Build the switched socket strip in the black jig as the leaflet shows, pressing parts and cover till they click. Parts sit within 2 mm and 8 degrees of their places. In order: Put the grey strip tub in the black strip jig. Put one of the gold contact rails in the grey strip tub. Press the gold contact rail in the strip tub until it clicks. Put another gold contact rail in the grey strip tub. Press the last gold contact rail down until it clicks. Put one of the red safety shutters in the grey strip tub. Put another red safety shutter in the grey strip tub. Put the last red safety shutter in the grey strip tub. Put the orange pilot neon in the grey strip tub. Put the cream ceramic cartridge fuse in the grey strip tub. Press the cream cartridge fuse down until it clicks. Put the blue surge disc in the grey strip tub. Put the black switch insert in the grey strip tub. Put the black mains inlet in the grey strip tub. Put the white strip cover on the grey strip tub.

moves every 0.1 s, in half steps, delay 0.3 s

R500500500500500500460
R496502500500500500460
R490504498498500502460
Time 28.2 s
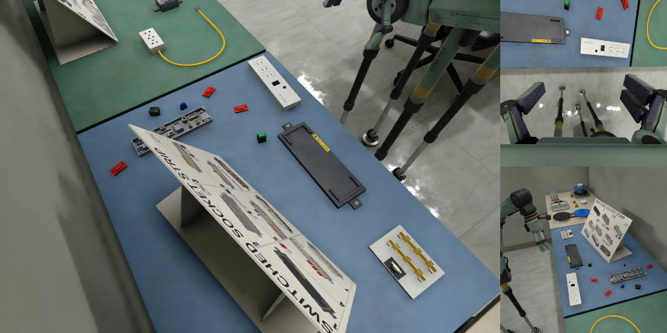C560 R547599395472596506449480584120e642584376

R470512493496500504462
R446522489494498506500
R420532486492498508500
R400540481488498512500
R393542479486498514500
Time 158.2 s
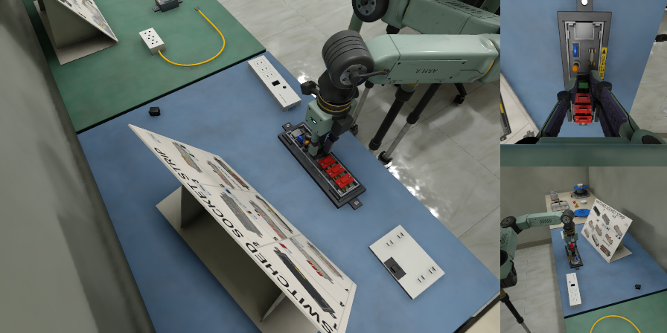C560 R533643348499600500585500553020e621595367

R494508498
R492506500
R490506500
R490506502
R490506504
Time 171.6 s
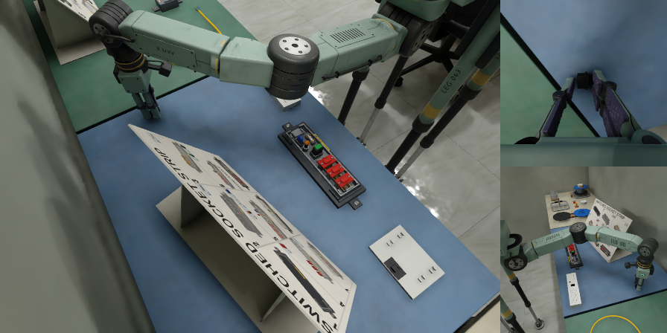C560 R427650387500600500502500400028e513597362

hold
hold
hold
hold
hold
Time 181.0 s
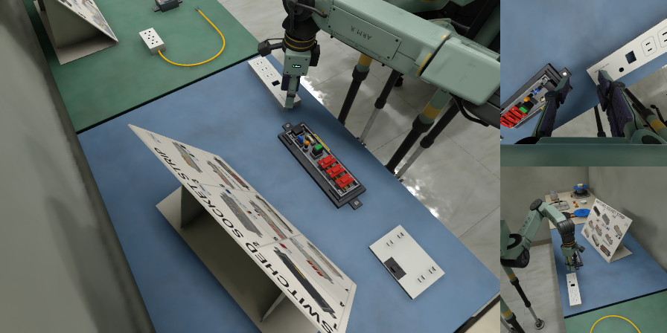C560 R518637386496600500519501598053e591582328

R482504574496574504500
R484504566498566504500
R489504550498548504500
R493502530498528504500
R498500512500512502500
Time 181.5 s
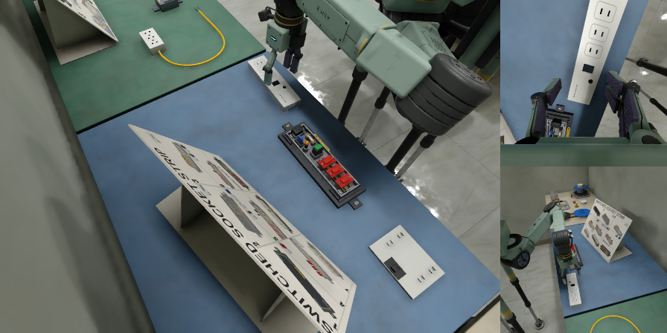C560 R513638407492600499578506563075e566584329

R500500504
hold
R500500500500500500500
hold
hold
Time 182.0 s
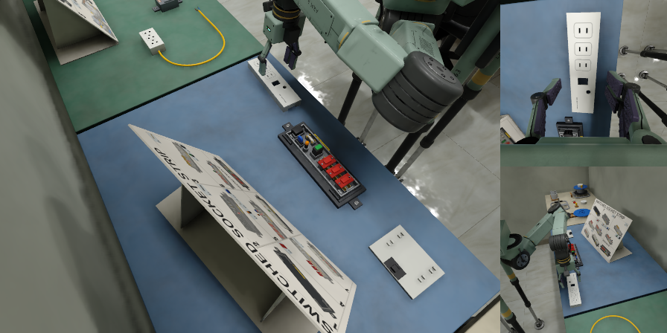C560 R512639412491600500588508547076e558584332

R496512500500500496500
R494526500500500490500
R492544500500500488500
R492550500500500488500e476528499
R496544500500500492500
R498532500
R500514500500500500500
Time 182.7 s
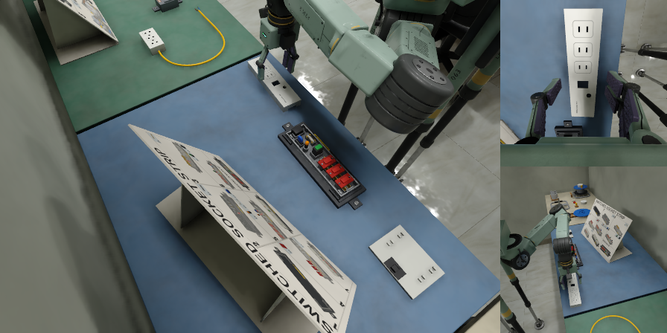C560 R511644412496600500588503547075e555586332

R500506502
hold
R500500500500500500468
hold
hold
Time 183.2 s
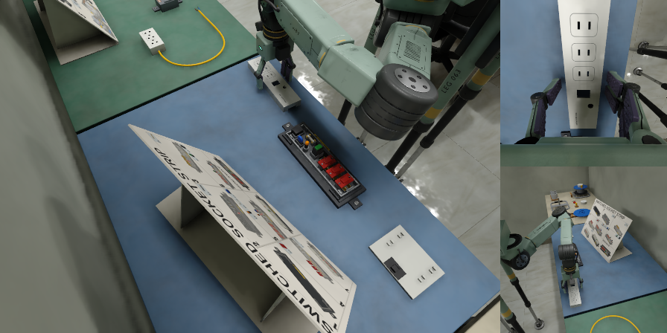C560 R510651412500600500588500547076e552590332

hold
hold
hold
hold
hold
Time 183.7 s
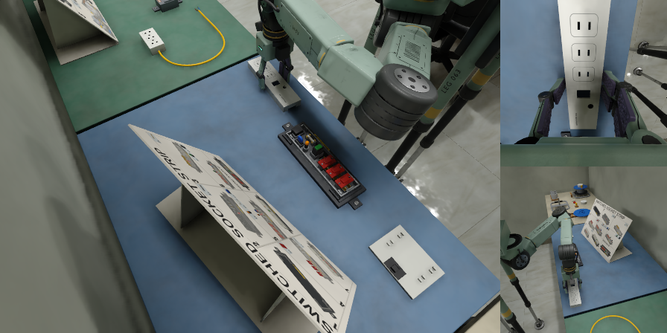C560 R510651412500600500588500547057e552590332

hold
hold
hold
hold
hold
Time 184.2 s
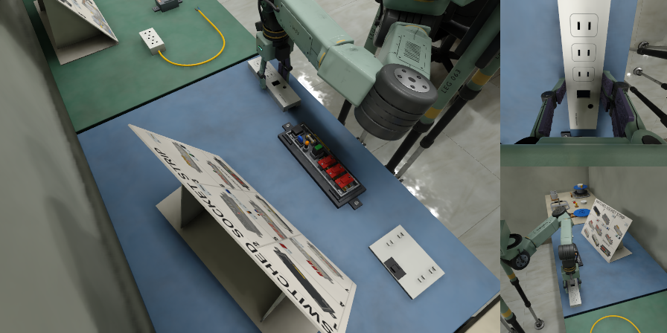C560 R510651412500600500588500547055e552590332

hold
R500492500
R500480498500498500500
R504456492500488500500
R512438484500474500500
R521440471500454500500
R527456459500438500500
R529478453500428498500
R533492451500422498500
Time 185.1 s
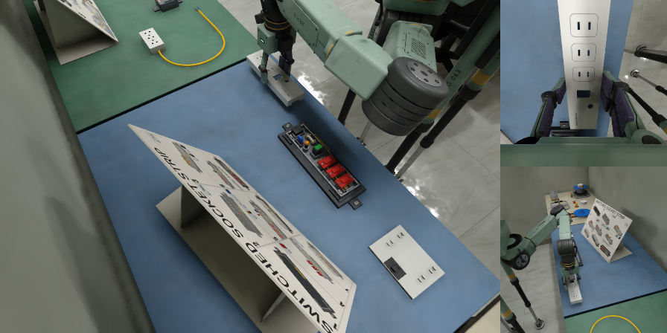C560 R511643411500600500584500554055e556586332

R535500451498420500500
R535500449498420500500e580502490
R533498451500424500500e570522488
R531500449500424498500e578510494
R533500449500420498500e586488508
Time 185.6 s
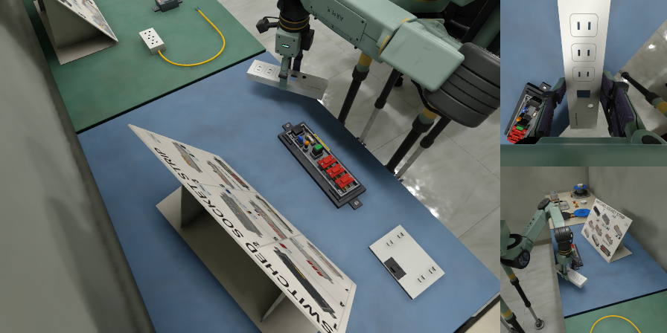C560 R519637399500600500533500594055e578578329

R533500451500420500500e590480518
R535498449498420500500e590484520
R535498449498422500500e574514512
R533498449500422500500e572518512
R533500449500420498500e576502520
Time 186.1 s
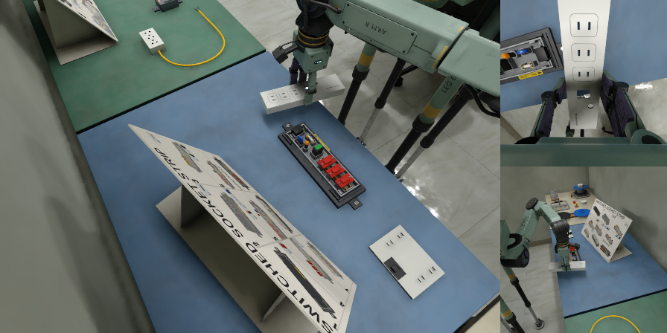C560 R528637385500600500463499593055e599579329

R533500449500420498500
R533500451500422500500
R533500451500422500500e565496534
R535498449500420500500e557516525
R533498451500422500500e551510527
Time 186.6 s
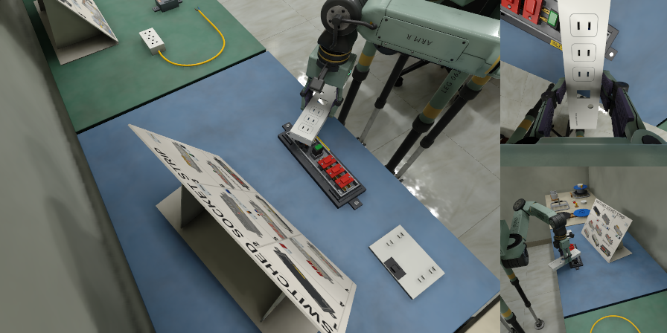C560 R537637372500600500411500546055e619580335

R533498451500424498500e549492535
R529500457498432498500
R525500463498442500500
R517500476500462500500e522498519
R508498486500480500500e510512502
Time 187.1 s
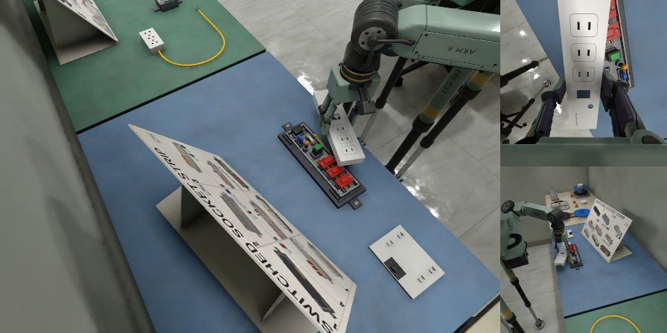C560 R546636359499600501403500476055e635580344

Re500512494
R500500498500498500500
hold
hold
hold
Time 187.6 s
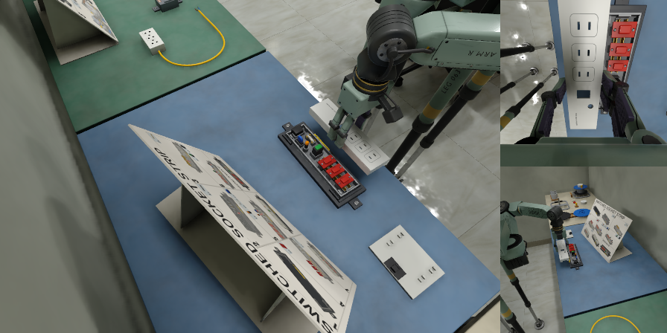C560 R549636353499600500415500448055e640580348

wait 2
R492498496
R482494490
R463488477
R445484467e443500461
R441492464e437520450
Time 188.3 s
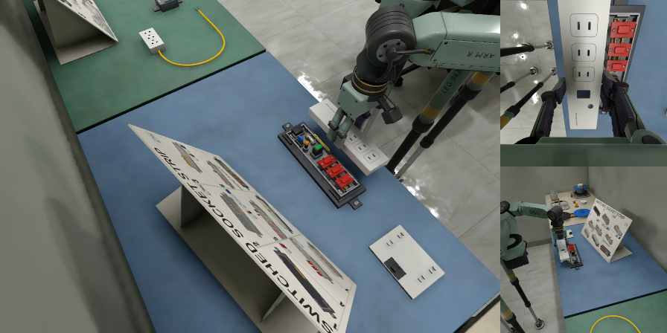C560 R548636353499600500415500448055e640580347

R451504471e449524459
R470522481
R488534492
R498532500
R500520500
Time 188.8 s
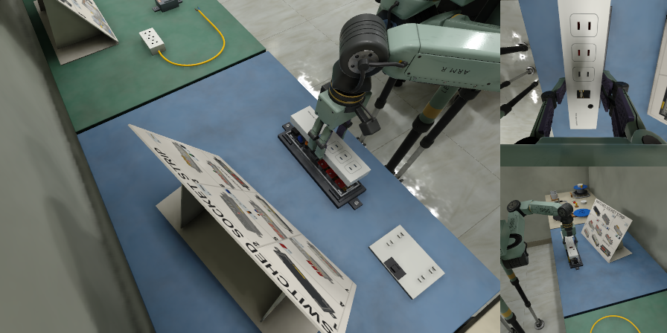C560 R536635345500600501415500448055e627581338

R500512500
R500510500
R500510500
R500510500
R500508500
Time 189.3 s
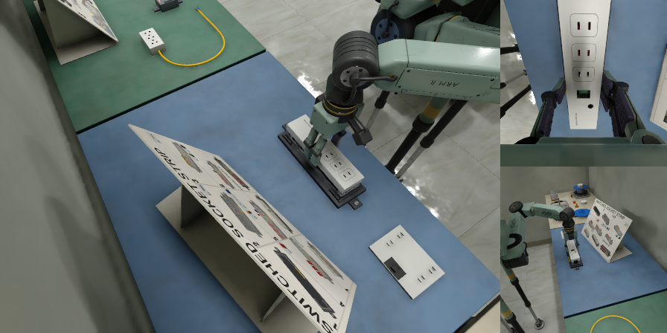C560 R535641345499600500415500448055e626584336

R500508500
hold
hold
hold
R500504500
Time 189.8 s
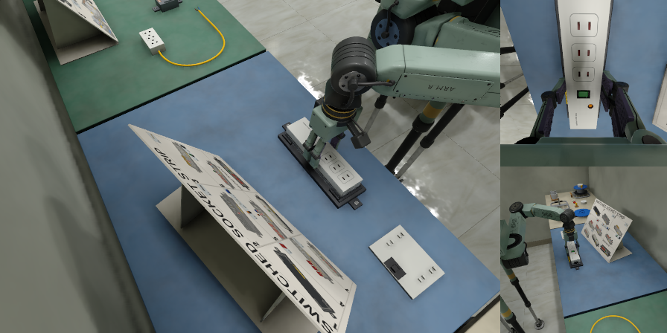C560 R535644345499600500415500448055e626585336

R500508500
R500510502
R502514502
R502518500
R500522500
R500522500
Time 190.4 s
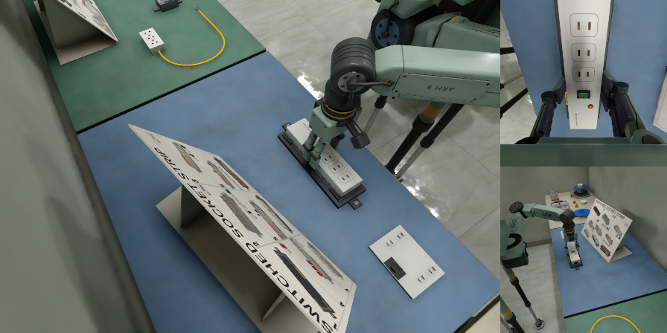C560 R535644345499600500415499448055e626585336

R500520502
R500512502
R500504502
R500502502
hold
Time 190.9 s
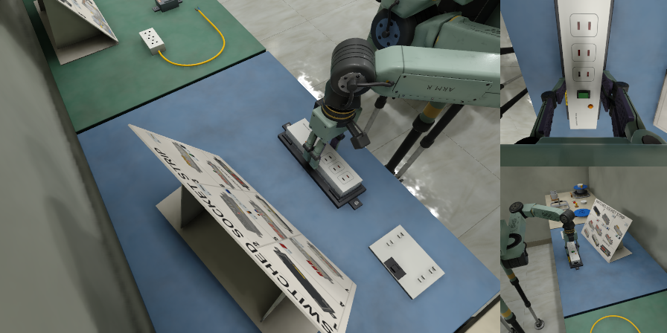C560 R535644345499600500415499448055e626585336

hold
R500502500500500500515
hold
hold
hold
hold
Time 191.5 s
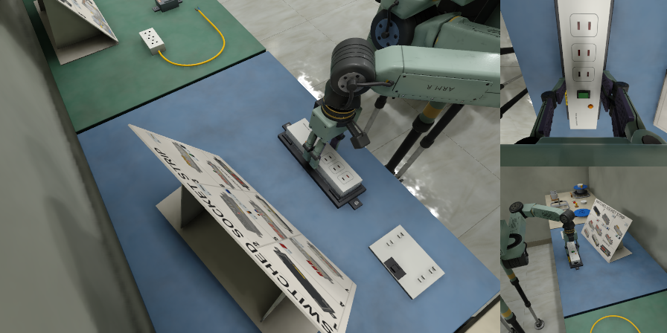C560 R535644345499600499415499448056e626585336

hold
R500494500
R500484500
R502462504498500502500
R506434508494500504500
R512416514490500508500e521472525
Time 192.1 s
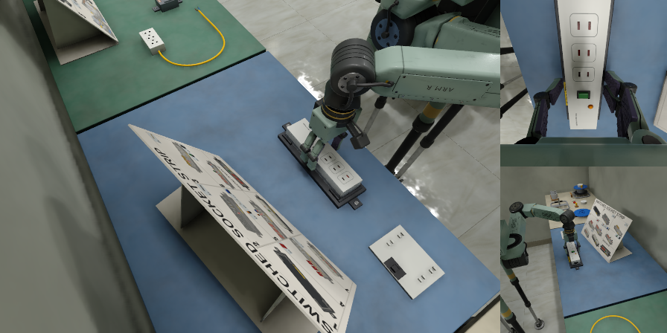C560 R535644345499600500415499448070e626585336

R515414520486500512500e531474531
R515430520486500510500e525478527
R512452514488500506500
R506478506
R502492502498500502500
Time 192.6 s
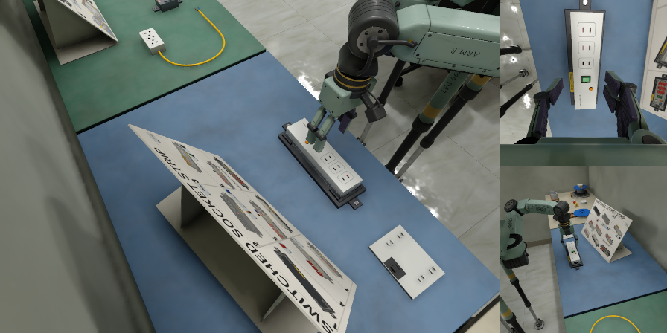C560 R537628347494600493415491448070e630579341

R500498500
hold
hold
hold
hold
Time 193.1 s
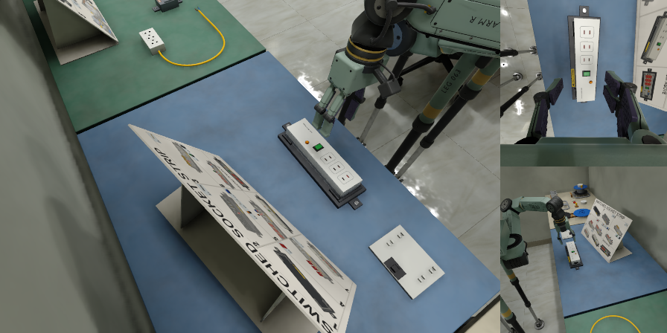C560 R539621350490599487415485449070e633576344

hold
hold
hold
hold
hold
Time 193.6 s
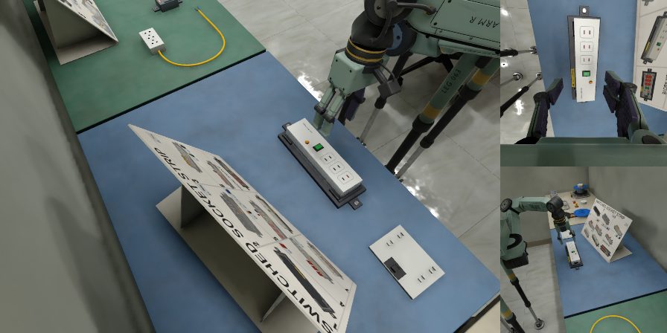C560 R539621349490599487415485449070e633576344

hold
hold
hold
hold
hold
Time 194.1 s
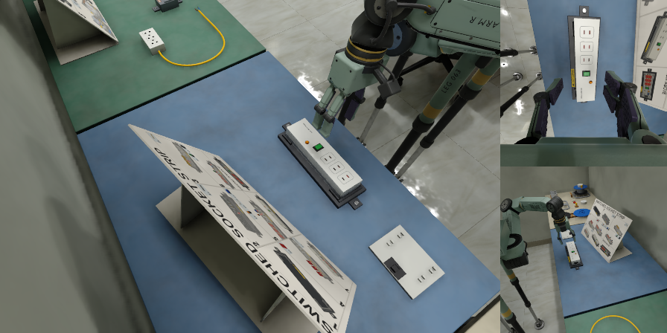C560 R539621349490599487415485449070e633576344

done
